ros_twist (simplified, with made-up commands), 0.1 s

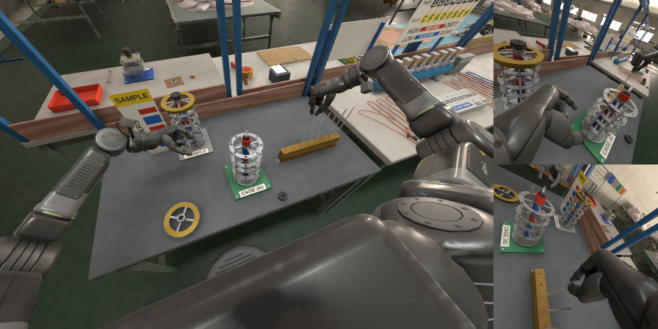R 474 -473 273, 3 4 -100, 64 77 5, 0, tips 15 38 124, 17 53 126, 7 44 66, -10 41 59, -21 40 53. L 499 14 242, -41 -71 -58, -87 50 0, 29, tips 15 -16 125, 15 -76 125, 6 -44 74, -10 -40 66, -21 -39 60. Base. Head -21 54. Camera 65 -28 685, 53 -21 -82, -36 -93 0

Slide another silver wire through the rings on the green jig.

right_twist: {linear: {x: -0.009, y: 0.032, z: 0.151}, angular: {x: 0.01, y: 0.01, z: 0.08}}
right_gripper: {position: 0.000}
right_thumb: {thumb_x: 0.000, thumb_y: 0.000, thumb_z: 0.000}
right_index: {index_x: 0.000, index_y: 0.000, index_z: 0.000}
right_middle: {middle_x: 0.000, middle_y: 0.000, middle_z: 0.000}
right_ring: {ring_x: 0.000, ring_y: 0.000, ring_z: 0.000}
right_little: {little_x: 0.000, little_y: 0.000, little_z: 0.000}
left_twist: {linear: {x: 0.000, y: 0.000, z: 0.000}, angular: {x: 0.00, y: 0.00, z: 0.00}}
left_gripper: {position: 0.029}
left_thumb: {thumb_x: 0.000, thumb_y: 0.000, thumb_z: 0.000}
left_index: {index_x: 0.000, index_y: 0.000, index_z: 0.000}
left_middle: {middle_x: 0.000, middle_y: 0.000, middle_z: 0.000}
left_ring: {ring_x: 0.000, ring_y: 0.000, ring_z: 0.000}
left_little: {little_x: 0.000, little_y: 0.000, little_z: 0.000}
cmd_vel: {linear: {x: 0.000, y: 0.000}, angular: {z: 0.00}}
head: {pan: 0.00, tilt: 0.00}
